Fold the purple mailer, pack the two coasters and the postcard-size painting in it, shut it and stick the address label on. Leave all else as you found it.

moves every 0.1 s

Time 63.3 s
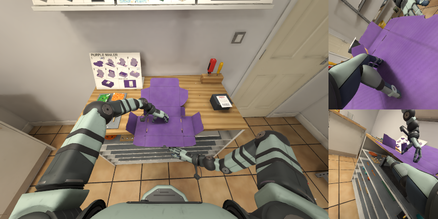C550 R521684302449586492436469570024t547587563i523621581m504626589r485622582e599596292 L495664360504600501400504500081t513512603i518412605m504410604r489410602e444577309 E500550

R499499503 Lt499498501m498500501
hold
Lt499497501
hold
Lm498500502
R499500501
R499500502 Lt499497501m497500502
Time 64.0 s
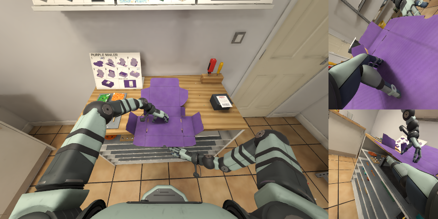C550 R521683303449586492436468570024t547587563i523621581m504626589r485622582e598596293 L495664360504600501400504500081t513511603i518412605m504410605r489410602e444577309 E500550

hold
Lt499497501
hold
R500498500501499499500
R503484500504497496500
R506470501508493491500 L498510498499499501500t499496501m497500501
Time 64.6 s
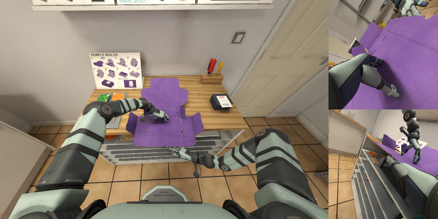C550 R522681303451587493434468568024t547587563i523621581m504626589r485622582e599593293 L495664360504600501400504500081t513511603i518412605m504410605r489410602e444577309 E500550

R508466508512490488500
R508469516514489486500
R508471522515487485500e497455504
R507474525513487485500r500502498 Lt500495502
R505475529507489487500 Lt500494502
